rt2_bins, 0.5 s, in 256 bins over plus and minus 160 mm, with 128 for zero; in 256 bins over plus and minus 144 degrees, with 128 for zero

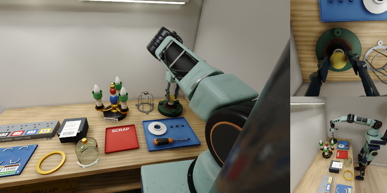R 674 -113 109, 1 0 -100, -25 97 0, 55. Base. Camera -87 187 580, 85 -13 -51, -14 -99 2

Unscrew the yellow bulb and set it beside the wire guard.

0 128 128 128 128 128 122 182 128 128 128
